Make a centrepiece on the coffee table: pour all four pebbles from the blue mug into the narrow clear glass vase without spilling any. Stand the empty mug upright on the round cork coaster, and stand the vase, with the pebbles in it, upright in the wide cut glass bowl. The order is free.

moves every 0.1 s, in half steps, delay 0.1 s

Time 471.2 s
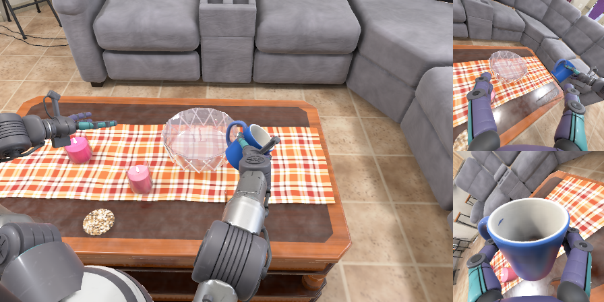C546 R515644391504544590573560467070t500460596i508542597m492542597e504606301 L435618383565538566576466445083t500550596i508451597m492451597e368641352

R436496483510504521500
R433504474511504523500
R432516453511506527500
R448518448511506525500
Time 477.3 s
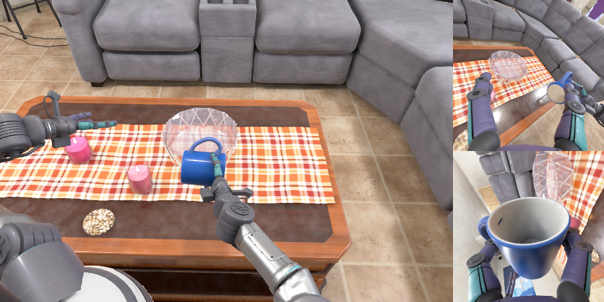C546 R493647373471527592493595470070t500461596i508542597m492542597e532628285 L435618383565538566576466445083t500550596i508451597m492451597e368641352

R464518502502494462500
R466522502502494462500
R468526502502494464500
R470530501502494464500
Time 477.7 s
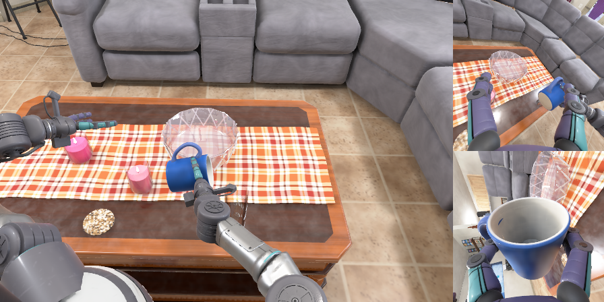C546 R485652374476534591522593471070t500460596i508542597m492542597e527625291 L435618383565538566576466445083t500550596i508451597m492451597e368641352

R470530501502494462500
R472530501504494461500
R474532501504494463500
R476534501504494463500
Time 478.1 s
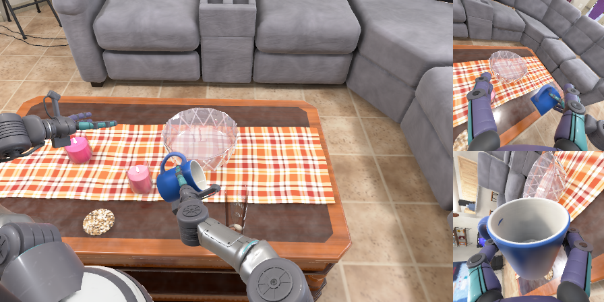C546 R478658374482538591549583474070t500460596i508542597m492542597e521624296 L435618383565538566576466445083t500550596i508451597m492451597e368641352

R476536501504496461500
R476536501504496461500
R478536501504494463500
R480536500506494463500
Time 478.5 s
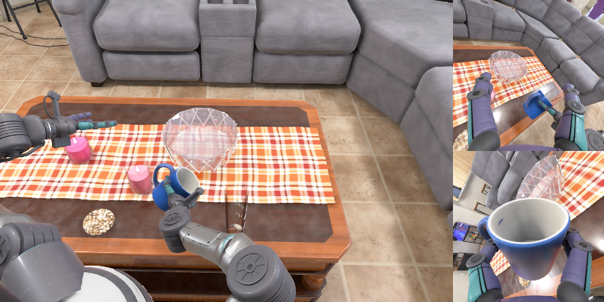C546 R473667375490540591572566478070t500460596i508542597m492542597e514625302 L435618383565538566576466445083t500550596i508451597m492451597e368641352

R480536500506494463500
R478536501506494463500e466522520
R478536501506494463500e476538515
R480538500506494461500e479546512
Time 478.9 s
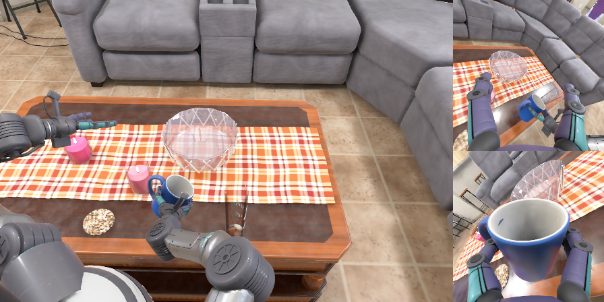C546 R469675375497538592588545484070t500460596i508542597m492542597e507628306 L435618383565538566576466445083t500550596i508451597m492451597e368641352

R480538500508494461500e479552508
R480536500508494463500e479556506
R482538500508494465500e478552503
R482542500508494467500e474554501
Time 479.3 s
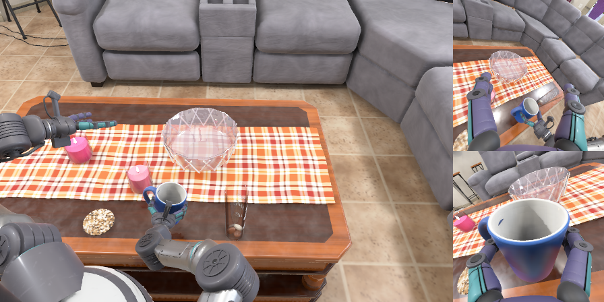C546 R465683375503534594598519490070t500460596i508542597m492542597e503639308 L435618383565538566576466445083t500550596i508451597m492451597e368641352

R480544500507494473500e475554497
R484542500502496486500e483552492
R490532499501496494500e491540491
R496518498
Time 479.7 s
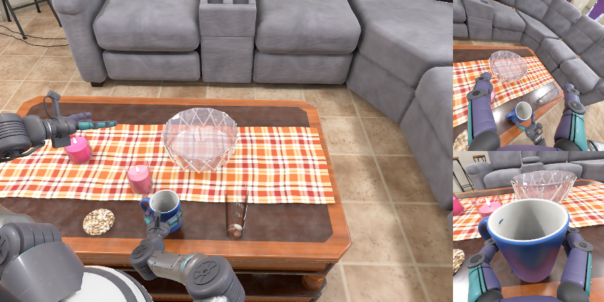C546 R461692376505529596600500494070t500460596i508542597m492542597e498650308 L435618383565538566576466445083t500550596i508451597m492451597e368641352

R500506500
hold
hold
R500504498502500502500
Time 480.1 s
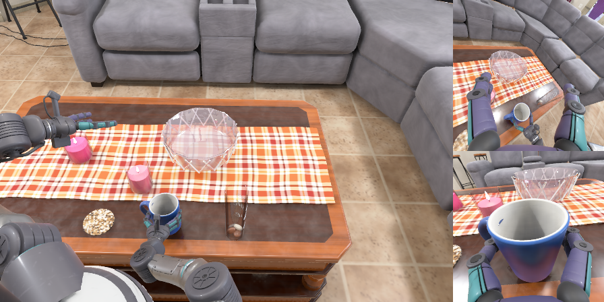C546 R461695376505529596600499496070t500460596i508542597m492542597e497653307 L435618383565538566576466445083t500550596i508451597m492451597e368641352

R500510498504500502500e499522492
R500518500506502501500e495532489
R502520500508502501500e493534489
R500518498e495528489
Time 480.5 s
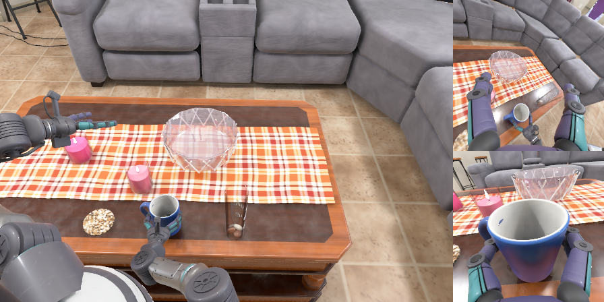C546 R461697376505526596600500495070t500460596i508542597m492542597e497657306 L435618383565538566576466445083t500550596i508451597m492451597e368641352

R500514498e497520490
R500510500502500500500e497516492
R500506500e499512494
hold
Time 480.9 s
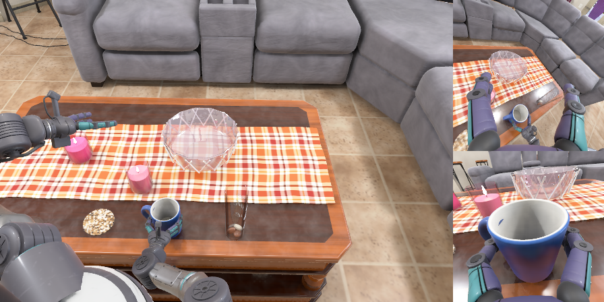C546 R461700376505523597600500495070t500460596i508542597m492542597e495662304 L435618383565538566576466445083t500550596i508451597m492451597e368641352

hold
Rt500536495i500469499m500471499
Rt500513501i500489502m500490502
Rt500499500i500501500m500501500
hold
R500500500i500501500
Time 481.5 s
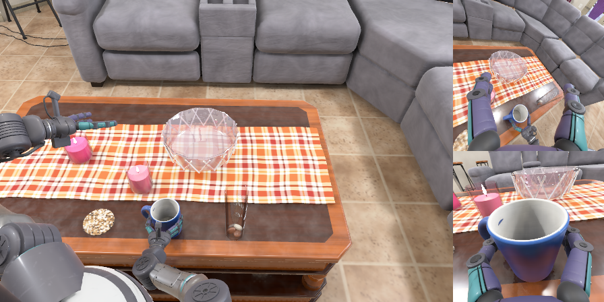C546 R461701376505523597600500495073t500458596i508544597m492543597e495662303 L435618383565538566576466445083t500550596i508451597m492451597e368641352

Rt500500501m500501500
Rt500498500i500502500m500503500
Rt500493499i500506499m500506500
Rt500490498i500509497m500508498
Rt500490497i500510496m500509497
Rt500494498i500506497m500505497
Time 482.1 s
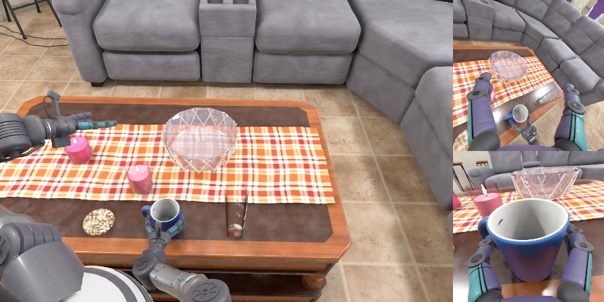C546 R461701376505523597600500495083t500452596i508549596m492550596e495662303 L435618383565538566576466445083t500550596i508451597m492451597e368641352

Rt500498499i500502499m500502499
Ri500499501m500499501
Ri500498501m500499501
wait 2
Lt500501499i500499499m500499499
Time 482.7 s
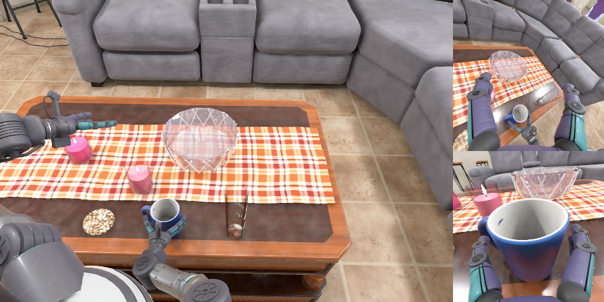C546 R461701376505523597600500495083t500446594i508553594m492553595e495662303 L435618383565538566576466445083t500550596i508451597m492451597e368641352

Lt500508496i500492496m500492496
Lt500516490i500484490m500484490
Lt500520485i500479485m500479485
Lt500516486i500483486m500483486
hold
